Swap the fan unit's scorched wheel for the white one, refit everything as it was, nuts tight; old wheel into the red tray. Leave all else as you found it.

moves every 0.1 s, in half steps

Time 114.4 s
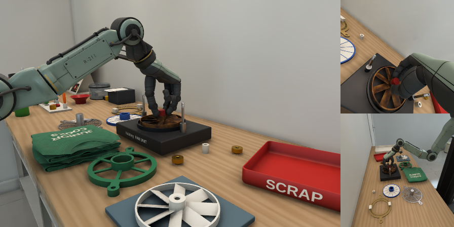C514 R493544440500600500576500565021t519535648i531576650m508575650r487548580e405521377

Rt500497500i500495500m500495500
Rm500501500
Rt501516495i499493497m500493496r500500498
Rt503534489i497486495m499486493r500500496
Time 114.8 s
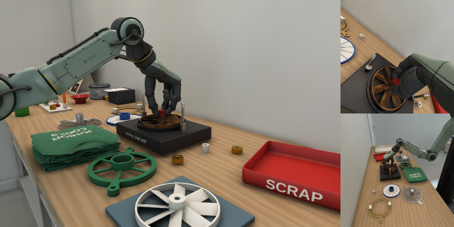C514 R493544440500600500576500565019t519533649i531572650m508572650r487548580e405521377

Rt504536487i497485494m499484493
Rt504531489i498486495m499486494r500500496
Rt504532488i498484494m499484493r500500497
Rt504533487m499484492r500500497
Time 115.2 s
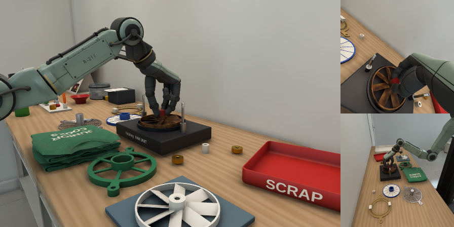C514 R493544440500600500576500565014t519537648i531570650m508570649r487548574e405521377

R499496502t505537484i496483493m499483491r500501497
R499490502t505538484i496482493m499482491r500501497
R500486503t506540482i496481492m498481490r500501497
R500484503t506541481i496480491r500501497
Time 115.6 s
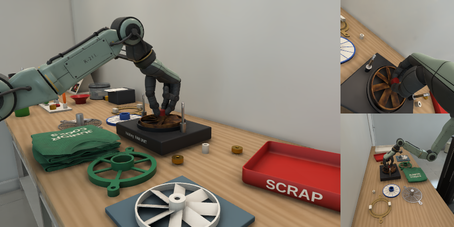C514 R493544440500600500576500565013t519538648i531571650m509570650r487549571e405521377

R499480502
R500488500i497479491r500501498
R503494500
R503496500t504538482i497476489r500502499
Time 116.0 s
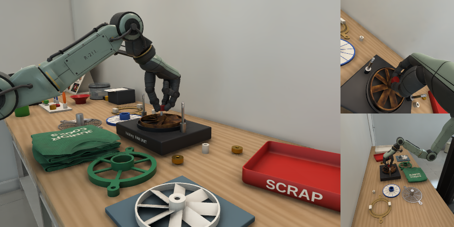C514 R493541440500600500576500565009t521542647i533574650m506565648r487551568e406520378

R500494500t504536484i494474489m501487493
R497492500
hold
Rt506526489i494474489m501498499
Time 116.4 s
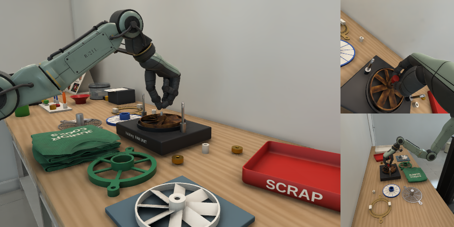C514 R493540440500600500576500565000t515547646i533575651m507557643r487552567e406520378

Rt509521491i495478491m500499499
Rt509520492i495479492
R500498500t509515494i495481493m500501500
R500486500t509511497i495483494m501503502
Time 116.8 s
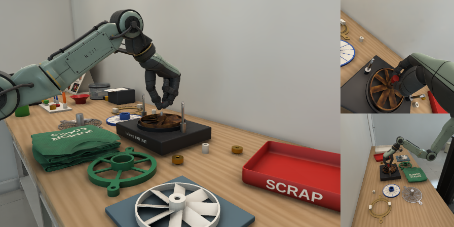C514 R493540440500600500576500565002t516546646i533575651m507558643r487552567e407520378

R500472500t508509497i496484494
R501458498t507508498i496485495m501504502
R502446497t505508498i497486496
R510434485t504508498i497488496m500502501
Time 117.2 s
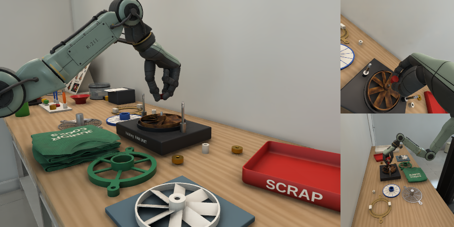C514 R493533440500600500576500565008t520541648i531575650m508562646r487552567e410518380

R520430465t504508498
R536456439
R549486419t503508498i498490497
R552500411
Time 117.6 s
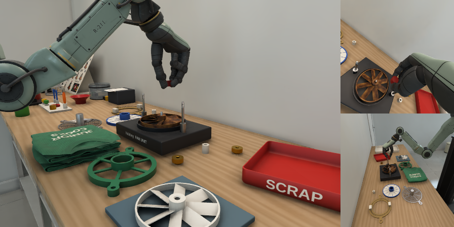C514 R501521428500600500576500565010t521539648i530573650m508563646r487552567e418515377

R552500411
R552500411t502508498
R552500411i499490497
R551508410
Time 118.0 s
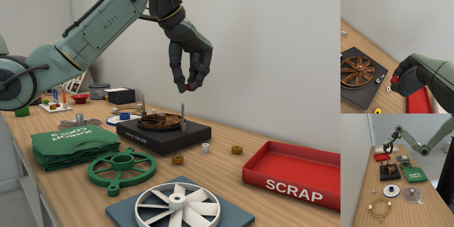C514 R513521408500600500576500565011t521538649i530573650m508563646r487552567e425513369

R550518414
R541544428
R531572445
R516590470
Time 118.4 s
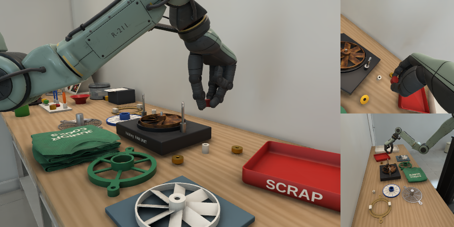C514 R523529393499600501576500565011t521538649i531573650m508563646r487552567e427512362

R506600489
R501604498t501508498i499491497m500499499
R499598502
R498578503
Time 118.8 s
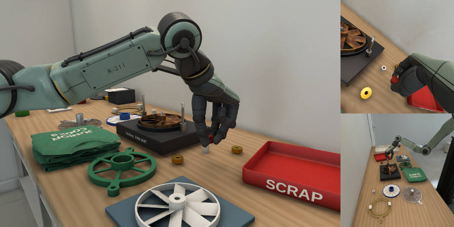C514 R525553390499600500576500565010t520538649i531573650m508562646r487552567e422515361

R498558503
R498538503
R498524503
R499512502
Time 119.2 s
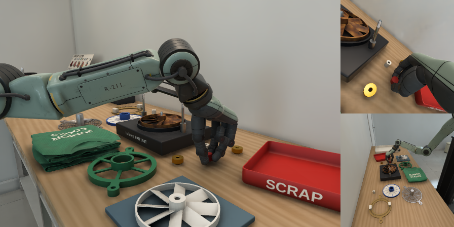C514 R524562390500600500576500565010t520538649i531573650m508562645r487552567e420516361

hold
hold
hold
R499502502t501504499i499496499
Rt501500500i500499500
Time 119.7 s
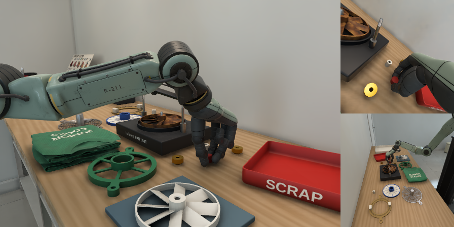C514 R524563390500600500576500565011t519538649i531573650m508562645r487552567e419517361

Rt500499500i500501500m500501500
R500500500
Rt500499500i500501500m500502500
R500502500t500499500i500501500m500502500
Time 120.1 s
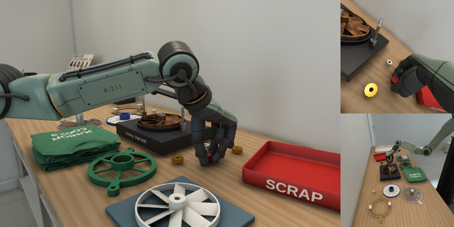C514 R524563390500600500576500565013t519537649i531574650m508563645r487552567e419517361

Rt500495500i500505500m500507501r500500501
R500498500t500491500i499510500m500514503r500498505
R500488500t500487499i499513499m500517503r500499506
R500474500t500492500i499507500m501513503r500499506
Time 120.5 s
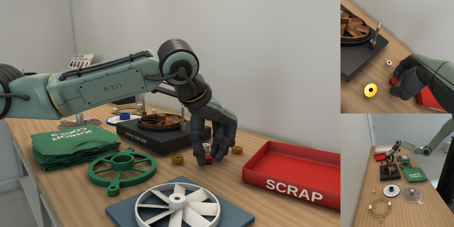C514 R524561390500600500576500565037t519526648i531586650m508579648r487551573e420517361

R500456500t500498500i500501500m501507502r500499506
R500442500t500502500m500503501r500498505
R500446500t500503500m500502500r500498504
R500460500
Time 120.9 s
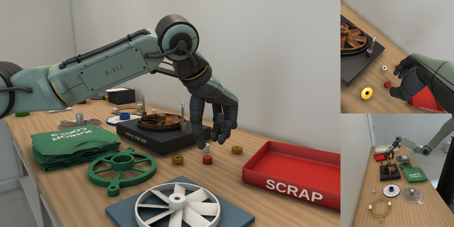C514 R524550390500600500576500565038t519527648i531585650m508584650r487548579e421516361

R500480500m500501500
R500494500r500500501
R500500500
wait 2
Rt500496501i499506501m500495498
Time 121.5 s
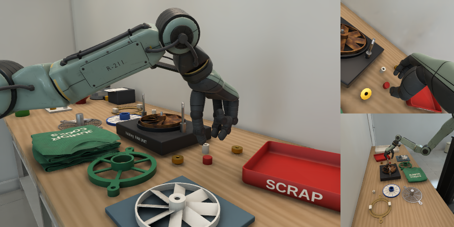C514 R524548390500600500576500565038t519528648i531585650m508585650r487548580e422515361

Rt500483503i497519503m498480485
Rt500470501i493531501m499470463
Rt500466498i492532497m500474453
Rt500476496i492520495m501490463
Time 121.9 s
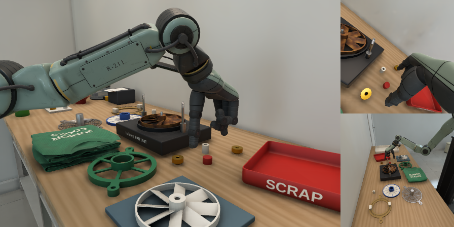C514 R524549390500600500576500565073t519494649i523620650m507552606r487548580e422515361

Rm501500479
Rm501500490
Rm500499494
Rm500499497
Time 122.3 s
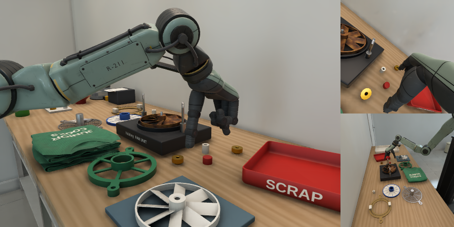C514 R524549390500600500576500565080t519488647i520620650m508553590r487548580e422515361

R500498500t500506502i500501500
R500478500t500510502i500497500
R500452500t500512501i500494500
R499426504t500512500i500491500
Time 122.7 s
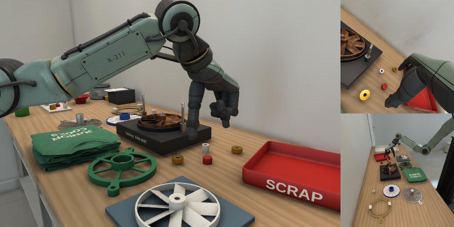C514 R524541390500600500576500565066t519499649i520614650m508553590r487548580e423514361

R495408509t500509500i500490500
R483408528t500509500i500490500
R470422550500500500500t500510500i500490500
R457450573t500510500i500490500
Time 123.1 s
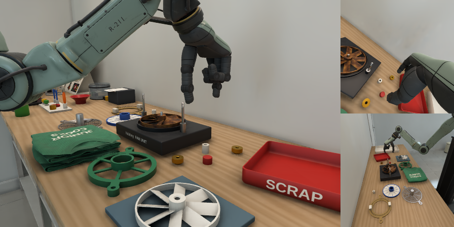C514 R520524396501600500576499564050t519509649i520603650m508553590r487548580e427512364

R449476587501500498500t500509500i500490500
R447494590t500509500i500489500
R447498590t500509500i500489500
R447500590t500509500i500495500
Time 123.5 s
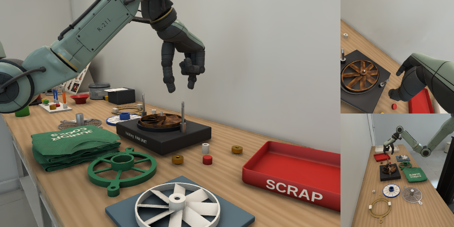C514 R507521418502600501577498564029t519522649i520588650m508553589r487548580e421515372

R447500593503500500500t500503500i500496500
R445504592t500503500
R449510587t500502499i500494499
R464540561t500502500i499499500
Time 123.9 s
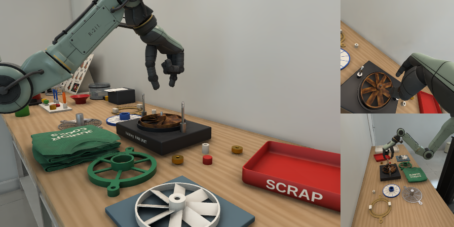C514 R495523438502600502577497564023t519526649i520584650m508552589r487548580e414517380

R482572529501498498500t500501500
R493570509
R499550502
R501526498
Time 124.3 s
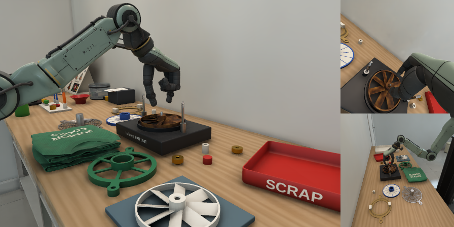C514 R493536440502600502576497565024t519527649i519586650m508552589r487548580e407520378

hold
hold
R498516499
R498534499
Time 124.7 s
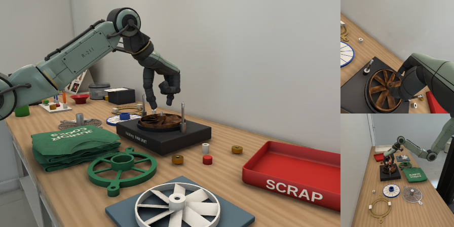C514 R493538440503600502576497565024t519527649i519586650m508552589r487548580e406521378

R498540499
R500538500
R500528500
R500520500
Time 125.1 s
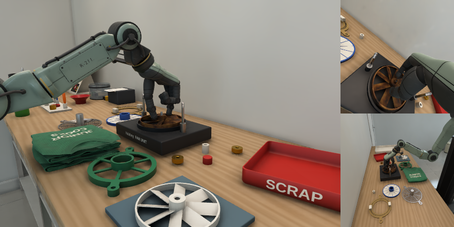C514 R493546440503600502576497565024t519527649i519586650m508552589r487548580e403522376

R500510500
hold
hold
Rt500504500i501494500
Rt500505500i501493500
